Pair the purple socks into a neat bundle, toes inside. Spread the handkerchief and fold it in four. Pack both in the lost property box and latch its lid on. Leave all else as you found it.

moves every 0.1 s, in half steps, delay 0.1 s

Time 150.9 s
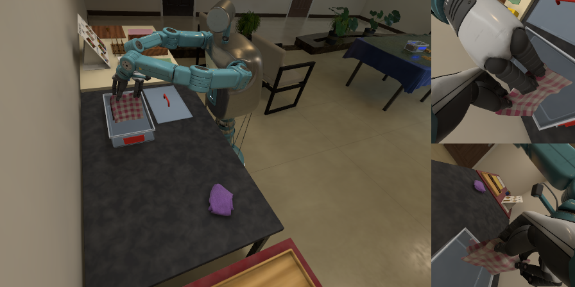C544 R421654480486595472540480411000t514536625i521550625m503552627e447619577 L401654470476592468561489421000t515463626i521449626m507449626e495611453

hold
hold
hold
hold
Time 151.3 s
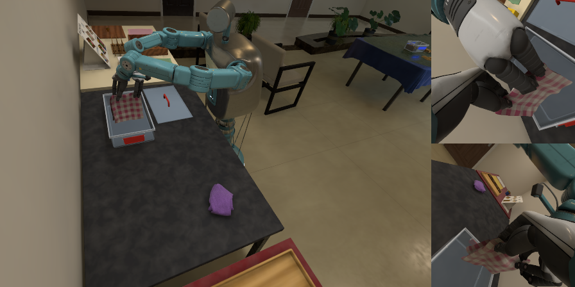C544 R421654480486595472540480411000t514536625i521550625m503552627e447619577 L401654470476592468561489421000t515463626i521449626m507449626e495611453

hold
hold
hold
hold
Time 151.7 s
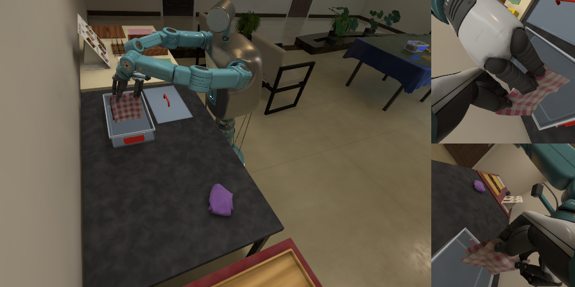C544 R421654480486595472540480411000t514536625i521550625m503552627e447619577 L401654470475592468561489421000t515463626i521449626m507449626e495611453

L500500500
hold
hold
hold
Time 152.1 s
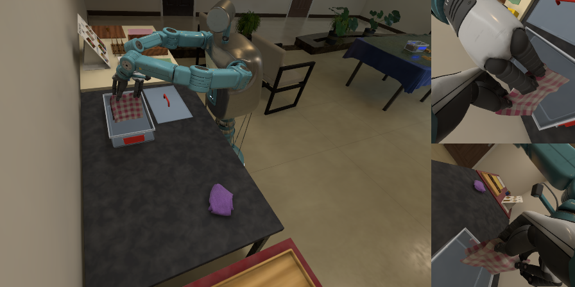C544 R421654480486595472540480411000t514536625i521550625m503552627e447619577 L401654470476592468561489421000t515463626i521449626m507449626e495611453

hold
hold
R500514498 L500514498
R501530496 L500530498
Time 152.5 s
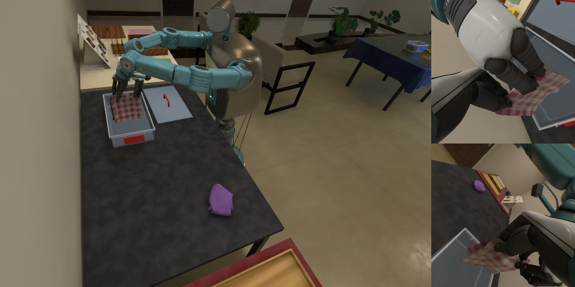C544 R421654480486595472540480411000t514536625i521550625m503552627e447620577 L401654470475592468561489421000t515463626i521449626m507449626e495611453

R503544494 L501546496
R503552494 L501552496
R501558494 L501558496
R501558496 L500560498
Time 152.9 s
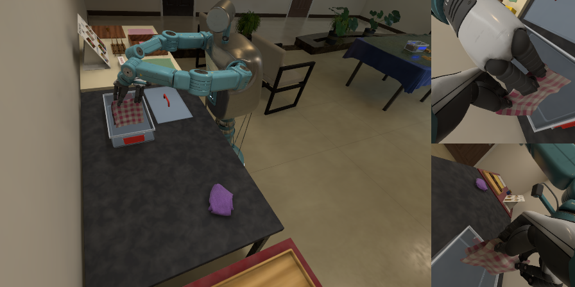C544 R421664479486595472540480411000t514536625i521550625m503552627e446626576 L401664469476592468561489422000t515463626i521449626m507449626e495616451

R500556500498500500500 L500558502e498518498
R497552508494500499500 L497552508500502500500
R493546519492500499500 L491544517
R488542527492502497500e476524541 L488542525
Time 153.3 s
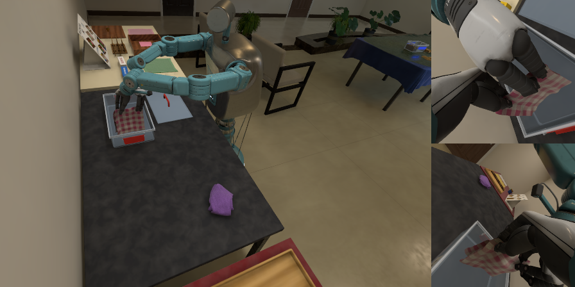C544 R421676480487594470540477411000t514536625i521550625m503552627e444633580 L401676470475592468560489421000t515463626i521449626m507449626e493621452

R485536534492500497500 L485536534
R482532542494500497500 L484532540
R479526549494500497500 L479528547
R476524553 L476524553
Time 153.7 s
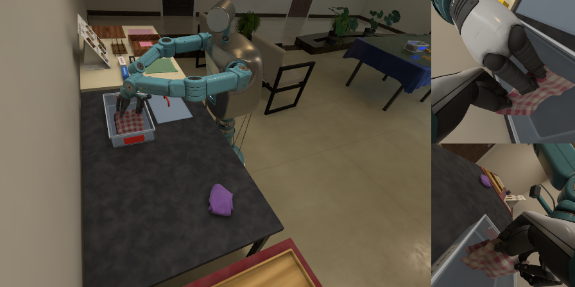C544 R418683487488593465539472412000t514536625i521550625m503552627e439638590 L397683478475592468560489421000t515463626i521449626m507449626e488624456

R475522559 L475522557
R475520559498500498500e484510554 L475520559e468504542
R475522559 L475522561e467506546
R475524559 L475524559e469512546
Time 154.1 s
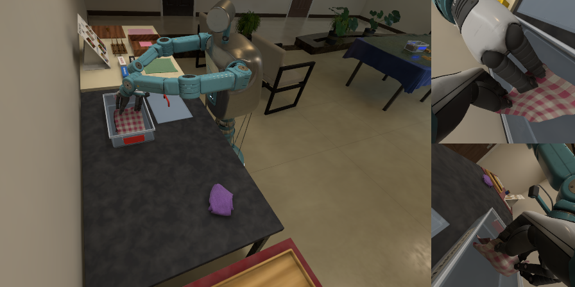C544 R412688501489592464538470413000t514536625i521550625m503552627e435641602 L391688492475592468560489421000t515463626i521449626m507449626e482626465

R475528557 L476528555e471518546
R476530553 L476530551e475520547
R479534549 L479534549
R481536546 L481536546
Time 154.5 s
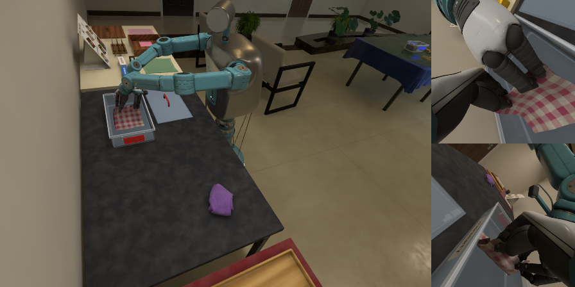C544 R407694511489592464538470413000t514536625i521550625m503552627e434645611 L387694502476592468560489421000t515463626i521449626m507449626e476630475

R484538542 L482536542
R484536538 L482536538
R485534532 L485534532
R488530527 L488530527
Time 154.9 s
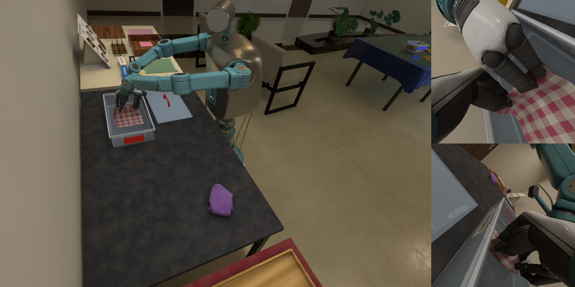C544 R403702520489593464538470413000t514536625i521550625m503552627e435651615 L383702510476592468560489421000t515463626i521449626m507449626e472637485

R491522521 L491524519
R494516515 L494518515
R497508508
R500504502
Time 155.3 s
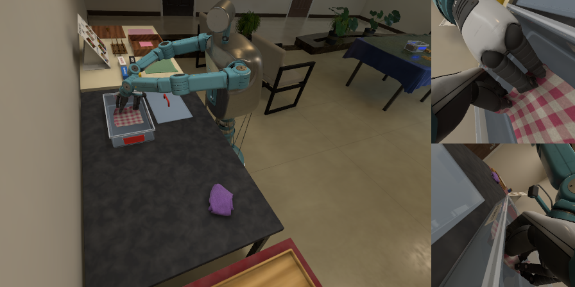C544 R401706523489593464538470413000t514536625i521550625m503552627e435653617 L381706514475592468560489421000t515463626i521449626m507449626e471640490

hold
hold
hold
R500500502502500502500t504529487i498484492m501489493 L498502502502500500500t503470487i498518492m498509495
R497500504504500503500t503514494i500497497m501501496 L497502504504500501500t501486494i500502499m498499498
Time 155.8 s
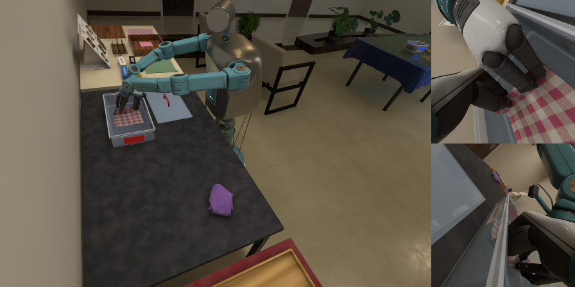C544 R401707524489593464538470413000t514536625i521550625m503552627e435653617 L381706514475592469560489421000t515463626i521449626m507449626e471640490

R497498508506500503500t502495499i500513500m501514500 L497500508504500503500t500506498i500488500m498486500
R497498510508500503500t501488500i499519501m501518500 L495498509506500503500t500513499i499483500m500486500
R494498513513500506500t501484500i499519500m501516499 L494498513510500503500t500516500i499478500m500484500
R492496515517500507500t500490500i499510500m501507499 L493496517511500506500t500511500i500489499m500492499
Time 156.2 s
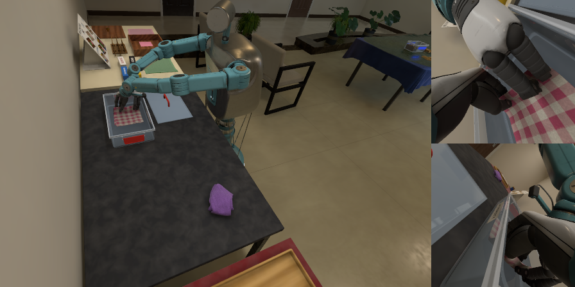C544 R401706525487594468539476411020t515530624i522564626m504566626e434650617 L380706516474592472560493421018t515470624i521436626m504436626e471641490

R491490519519500509500i500503500e490458499 L491490519515500506500t500504500i500498499m500496500
R493480519521500509500i500499500m500499500 L491482519517500507500
R494468515521500509500 L494470513515500506500t500499500
R497458508517500507500t500501500 L497460508511500506500m500501500
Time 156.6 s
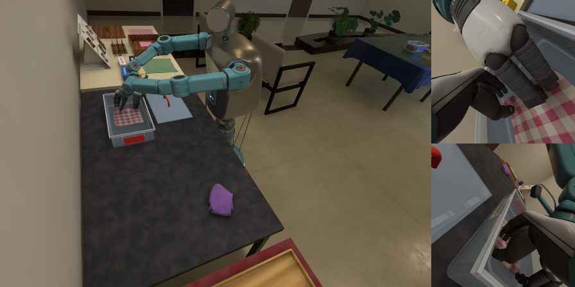C544 R399702530480597484540493409031t515523624i521569625m504570625e433641617 L378703521469594483560506420031t515476624i521431625m504430626e472642488

R500446500512500504500 L501446496509500505500e505466464
R501436494506500503500 L508436487508500503500
R505432493504500501500 L514432472504498501500
R507432493502504498500e500452498 L520434462504496499500
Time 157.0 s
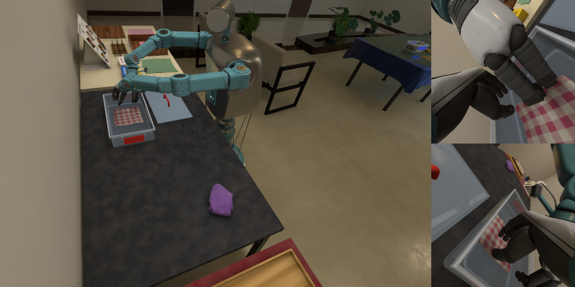C544 R399692530477597489540499408030t515524624i521569625m504570625e432632616 L379692519467594488560511421030t516476624i521431625m504431625e474634480

R510440501501510496500 L530442450507494497500
R511450510501514494500 L540450437509490495500
R513464520501520490500 L552464425509486491500
R514472528502526488500 L558472420512482490500e556468421
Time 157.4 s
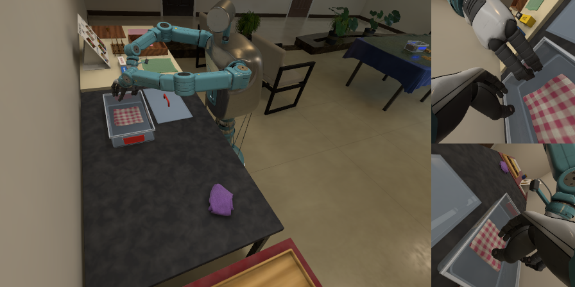C544 R401679532481598493531499405030t515524624i521569625m504570625e432623620 L388679506471595491567514427030t516476624i521431625m504431625e482626465

R515478533502530486500 L561478416516480490500e562472424
R517478533502530486500 L563478414516480488500e567480429
R517480533502530486500 L563480412516480488500e568488435
R515480533502530488500 L563480414516480488500e567490443
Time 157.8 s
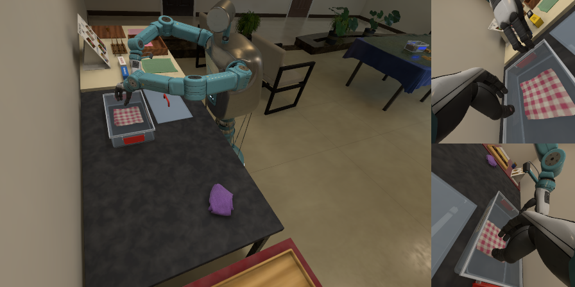C544 R405675538488599497512498401030t515524624i521569625m504570625e434616629 L400675490478597497576516437030t516476624i521431625m504431625e496621449

R515480533502528488500 L561480418514482490500
R513480532502526488500 L558480424514482490500
R512484526502522488500 L548484434511484492500
R509488520501518490500 L536488447509488493500
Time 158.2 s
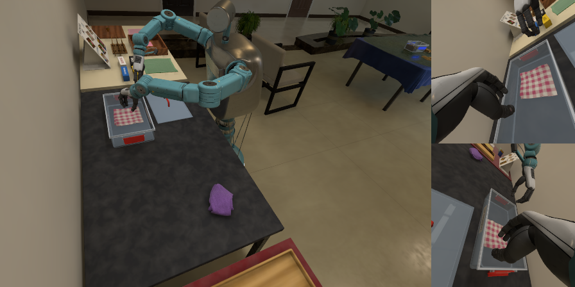C544 R408671545497600499491499400030t515524624i521569625m504570625e436610635 L413671474484599505585516451030t516476624i521431625m504431625e510621440

R504494513 L520494471505494495500
R501498504 L507498491
L500500500
R500500500500500500500
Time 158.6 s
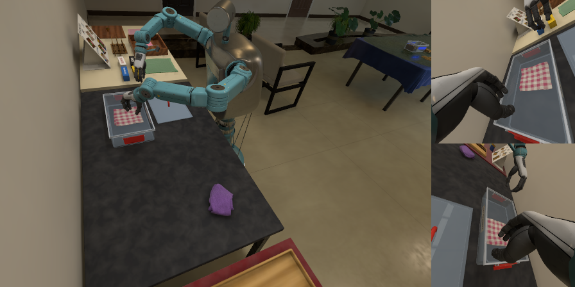C544 R409670547500600500485500401030t515524624i521569625m504570625e437609637 L417670468487599507588515454030t516476624i521431625m504431625e513621438

hold
R501500506500506500500 L505502493500498500500t500506500i500494500m500494500
R500502514500512500500 L517502480500496500500t500512500i500488500m500488500
R501502522500520500500e513474518 L531504468498494498500t500517500i500484500m500483500
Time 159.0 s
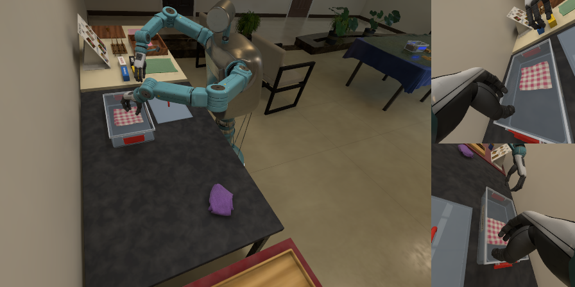C544 R409670548500600500481500402030t515524624i521569625m504570625e437608638 L418670467487599507588515456040t515481624i521425625m504425626e515621437

R500504528500526502500 L538504459498492498500t500518500i500482500m500482500
R499504534498530502500 L545506452498490498500t500519500i500482500m500482500e547500483
R500506540498534500500e517482533 L551508445501490496500t500517500i500484500m500483500e553498482
R500506544500538500500e517496539 L555508441501490496500t500514499m500487500e557502486
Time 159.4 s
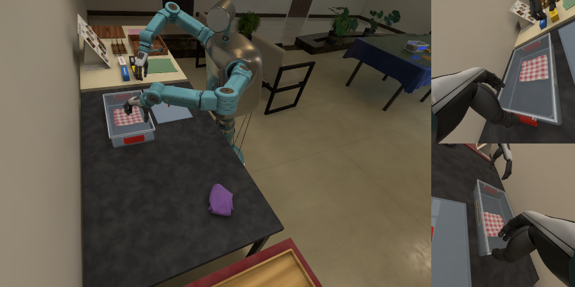C544 R409671556499600499461499408030t515524624i521569625m504570625e441603644 L428671457488599506591513462086t515504624i521402626m504402626e525621434

R500506544500538502500e512508540 L557508440499488496500i500493499e557510484
R500506542498538502500e512512540 L557508440499488496500
R500506542498540500500e510520540 L555506439499488496500
R500506542498540500500 L557508440499488496500
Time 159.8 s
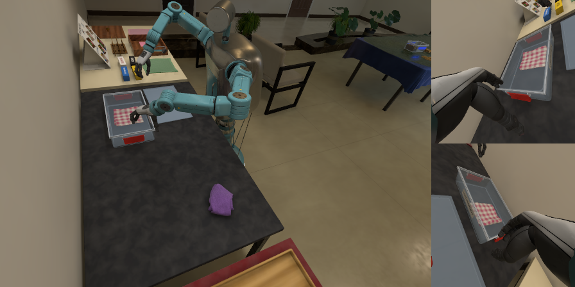C544 R409672565498600498436498423030t515524624i521569625m504570625e444605653 L440673444490599504595510470096t515511623i521395624m504395626e538624431

R500506540500536502500 L561508440499488496500
R499504536500532502500 L567508443499490496500
R500504528500526500500 L573510446499490496500
R501504522500520500500 L580510451499490496500
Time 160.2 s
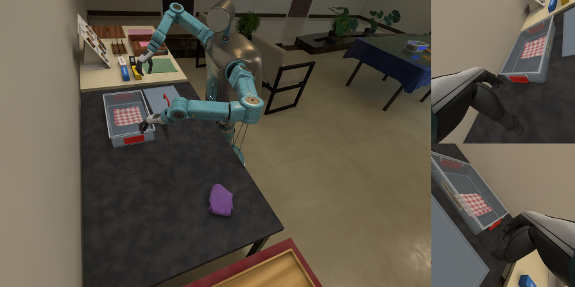C544 R409673573497600498420496440030t515524624i521569625m504570625e446607658 L454675432493600503597508477096t515511623i521395624m504395626e552628431

R500502516500514500500 L587510456499490496500
R501500510500508500500 L595512459499488496500
L601512462499488496500
L602512465499490496500
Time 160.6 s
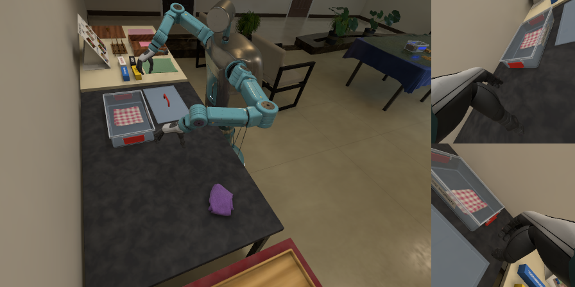C544 R409673575497600498416496446030t515524624i521569625m504570625e446607659 L474677423495600501599505486096t515511623i521395624m504395626e569633435

L604514465501492496500e576538535
L604514465501490496500
L602512465499490496500
L598512466499490494500
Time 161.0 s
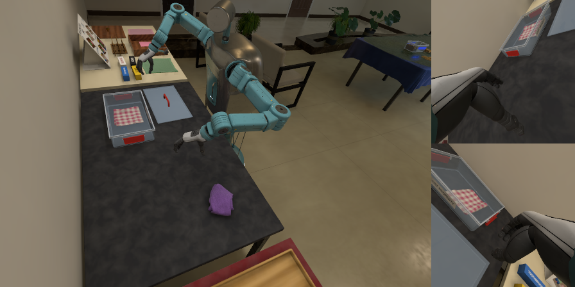C544 R409673575497600498416496446030t515524624i521569625m504570625e446607659 L497680416497600500600503492096t515511623i521395624m504395626e585640443

L587510470501492496500
L575508475501494496500
L564508479499494496500
L545506484e519512519
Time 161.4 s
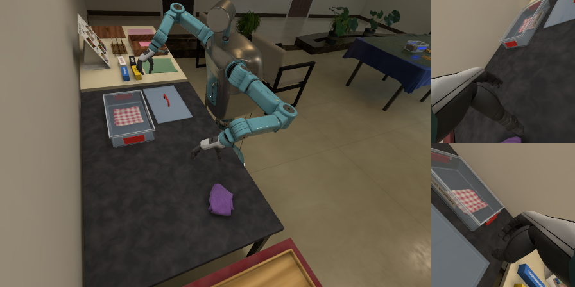C544 R409673575497600498416496445030t515524624i521569625m504570625e446607659 L515682410500600500600500498096t515511623i521395624m504395626e593643450

hold
hold
L498500500
L500500500
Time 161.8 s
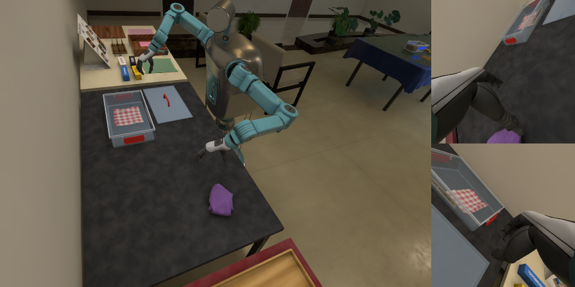C544 R409673575497600498416496445030t515524624i521569625m504570625e446607659 L516682409500600500600500498096t515511623i521395624m504395626e594644451

R500500500 B499501500
B497507497
B492519492
B485531487
B480542483
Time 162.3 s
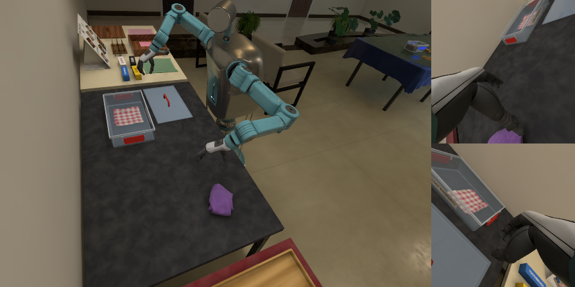C544 R412674573497600498415496447030t515524624i521569625m504570625e454607655 L517682406501600500600499497096t515511623i521395624m504395626e597644443

B477549481
B476552479
B477552479
B478548480
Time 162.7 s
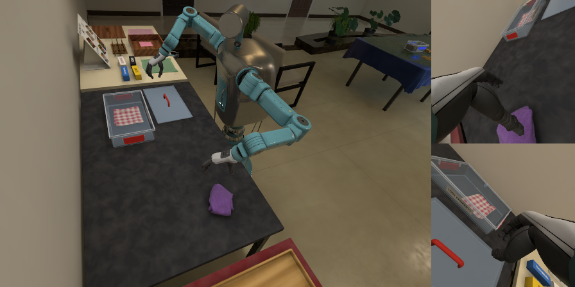C544 R429673563497600498412496452030t515524624i521569625m504570625e476607642 L524682390500600500600500491096t515511623i521395624m504395626e606644422

B481541483
B486531487
R498502502 B491519492
hold
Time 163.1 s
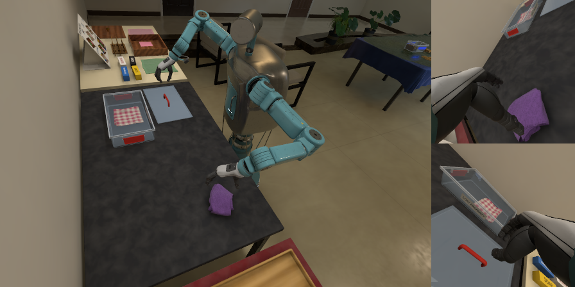C544 R442673554496600499410496457030t515524624i521569625m504570625e490607633 L528682376500600500599500486096t515511623i521395624m504395626e610644408

hold
hold
hold
hold
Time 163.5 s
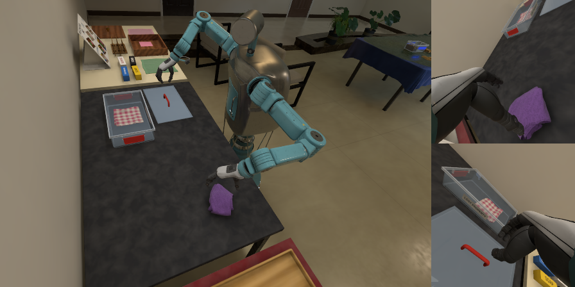C544 R442674555497600499410496457030t515524624i521569625m504570625e490607633 L527682377500600500599500486096t515511623i521395624m504395626e610644408

hold
hold
L500514500
L502530500
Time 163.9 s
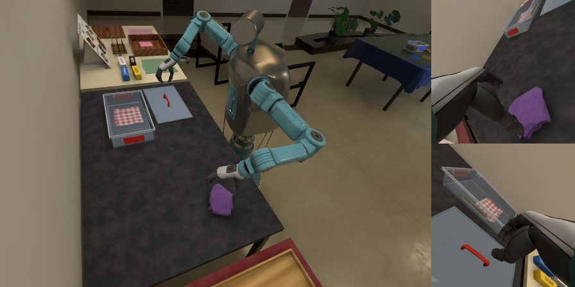C544 R442673555497600499410496457030t515524624i521569625m504570625e490607633 L528682377500600500599500486096t515511623i521395624m504395626e610644408

L504544499
L504554499
L504560501
L506562501e503516507
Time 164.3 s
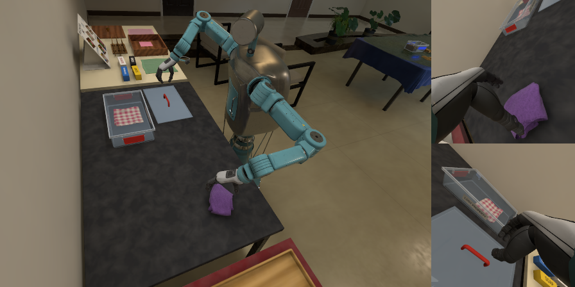C544 R442673555497600499410496457030t515524624i521569625m504570625e490607633 L528692377500600500599500485096t515511623i521395624m504395626e611645409

L506560499
L504556499
L502550500
L502542500
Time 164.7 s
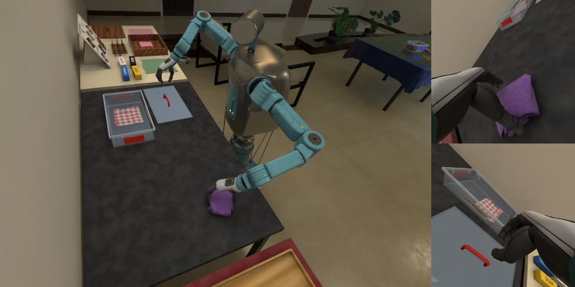C544 R442674555497600499410496457030t515524624i521569625m504570625e490607633 L529706377500600500599500486096t515511623i521395624m504395626e611648409

L502532500
L500524500
L500518500
L500514500
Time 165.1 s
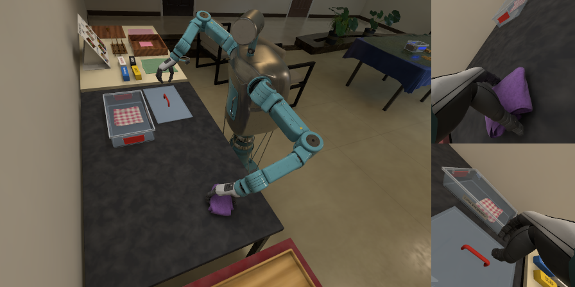C544 R442673555497600499410496457030t515524624i521569625m504570625e490607633 L530711377500600500599500486096t515511623i521395624m504395626e610649409

L500508500
Lm500499500
hold
Lm499498500
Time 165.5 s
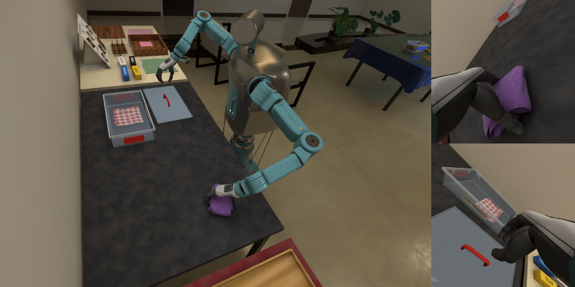C544 R442673555497600499410496457030t515524624i521569625m504570625e490607633 L529712377499600500599501486096t515511623i521395624m504395625e611649409

hold
Lt500496501i500505501m500505500
Lt500490501i500511501m500511500
Lt500488501i500512501m500512500
L502504500t500487500i500511499m500513500
Lt500488500i500510500m500513501
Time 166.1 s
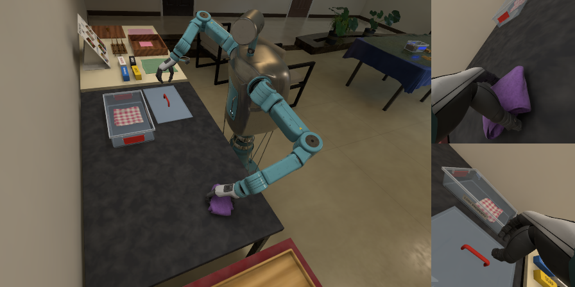C544 R442674555497600499410496457030t515524624i521569625m504570625e490607633 L529712377499600500599501486082t515502624i521407626m504403625e610649409

Lt500488500i500511500m500513501
L502506500t500486500i500513500m500512500
Lt500487500m500512500
Li500505500m500505500
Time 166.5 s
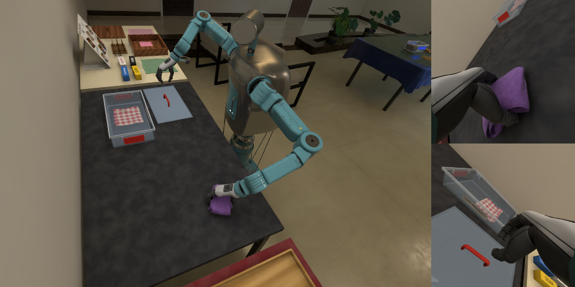C544 R442673555497600499410496457030t515524624i521569625m504570625e490607633 L529712377500600500599500486054t515489624i521421625m504419625e610649409

L502506500t500496500i500504500m500505500
L502504500t500497500
Lt500496500
Lt500498500
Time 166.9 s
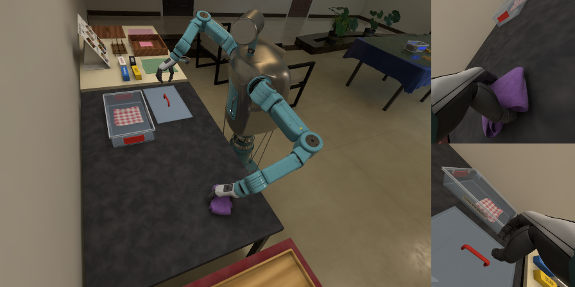C544 R442674555497600499410496457030t515524624i521569625m504570625e490607633 L529712377500600500599500486047t515486624i521423625m504424625e610649409

L502506500t501491499i500506499m500503499
Lt501485498i500510499m500505499
Lt501483497i500511498m500505499
L500504500t501488498m500505500
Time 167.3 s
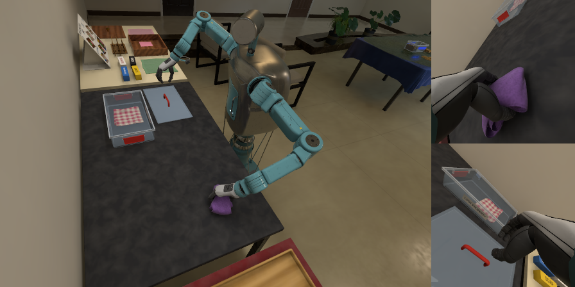C544 R442673555497600499410496457030t515524624i521569625m504570625e490607633 L529712377500600500599500486026t516472623i521432624m504429624e610649409

Lt500496500i500505500m500504500
Lt500502501i500501501
hold
Lt500502501m500501501
L500500500t500502501
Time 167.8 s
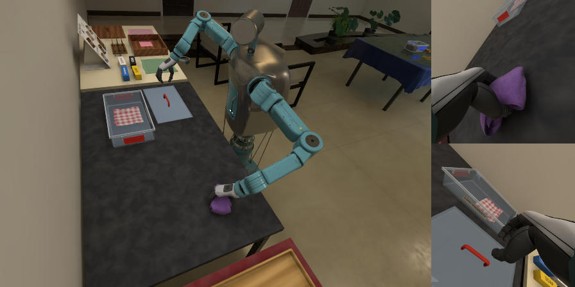C544 R442673555497600499410496457030t515524624i521569625m504570625e490607633 L529712377500600500599500486024t516472623i521434625m504432625e610649409

L500492500
L502480500m500502500
L497462504500498500500
L491448509498496500500
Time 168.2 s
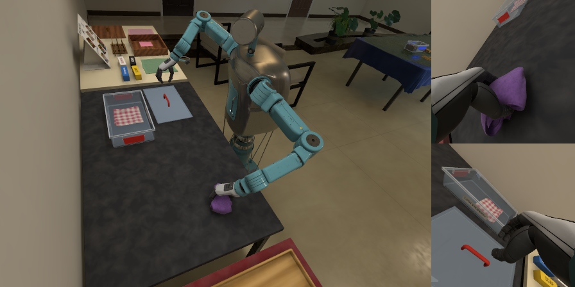C544 R442673555497600499410496457030t515524624i521569625m504570625e490607633 L529708377500600500599500486026t515474624i521434625m504434625e611647409

L480438515496494501500
L469434522496490501500
L457430530494488501500e495486493
L448430537492486501500e491490491
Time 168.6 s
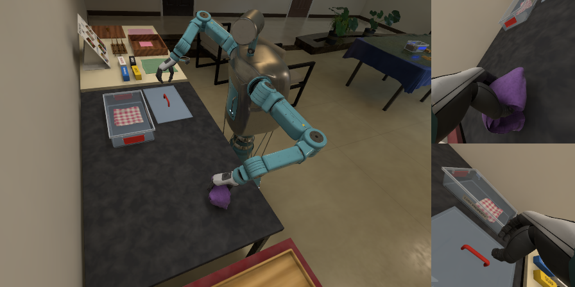C544 R442673555497600499410496457030t515524624i521569625m504570625e490607633 L523694381500600496600500493025t515474624i521434625m504434625e611643409

L441436542490484502500
L436448547492482503500
L432462551492484503500
L425472554492484503500
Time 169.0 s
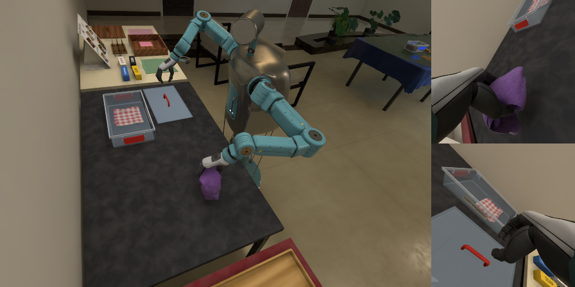C544 R442673555497600499410496457030t515524624i521569625m504570625e490607633 L508682392499599488600501506025t515474624i521434625m504434625e605639404

L421480555492484501500
L419486557494484501500
L419488559493486503500
L419486559492486503500
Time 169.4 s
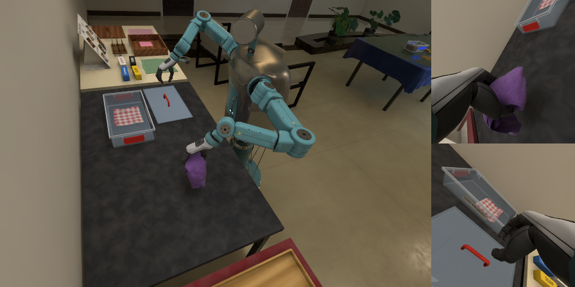C544 R442673555497600499410496457030t515524624i521569625m504570625e490607633 L492679402500598483599503515025t515474624i521434625m504434625e587633396

L419486557492484503500
L419488557492484503500t500501500
L419488557493484503500e376464504
L419486557494486501500
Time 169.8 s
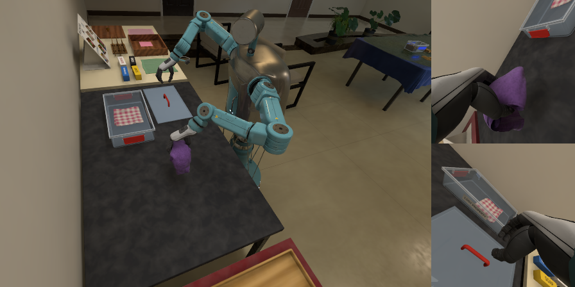C544 R442673555497600499410496457030t515524624i521569625m504570625e490607633 L475676414501597477596505526026t515475624i521434625m504434625e562626394

L421484557492486501500
L425488556492486503500
L432490549492488503500
L446490540494490501500
